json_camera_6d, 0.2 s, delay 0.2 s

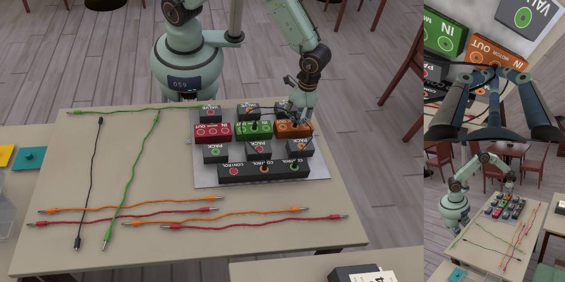R 302 -78 1117, -1 65 76, 100 -3 3, 4, tips 0 -9 147, 10 6 147, -8 5 147. Base. Camera 884, 1 -65 -76
{"arm": {"position": [0.302, -0.078, 1.117], "rotation": [-0.041, -0.761, 0.647, 0.999, -0.025, 0.034], "gripper": 0.004, "thumb": [0.000, -0.009, 0.147], "index": [0.010, 0.006, 0.147], "middle": [-0.008, 0.005, 0.147]}, "base": [0.000, 0.000, 0.000]}

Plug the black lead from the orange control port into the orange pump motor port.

{"arm": {"position": [0.303, -0.067, 1.132], "rotation": [-0.041, -0.763, 0.646, 0.999, -0.023, 0.037], "gripper": 0.000, "thumb": [0.000, 0.002, 0.141], "index": [-0.004, -0.003, 0.139], "middle": [0.004, -0.002, 0.139]}, "base": [0.000, 0.000, 0.000]}
